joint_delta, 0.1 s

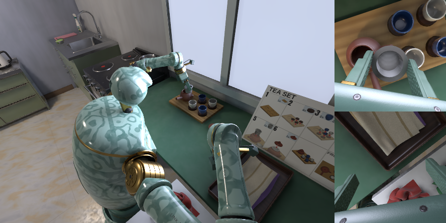R joints 154 76 -109 136 -111 120 -149, 395 -308 940, 9 -1 -100, -21 -98 -1, 110. L joints 118 62 -83 107 122 -103 63, 584 297 929, 32 -11 -94, -27 -96 2, 55. Torso joints 148. Base. Camera 145 -549 1519, 23 74 -64, 91 -39 -12

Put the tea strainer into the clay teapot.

R500500500500500500500500 L490531508477501499458493 B500500500
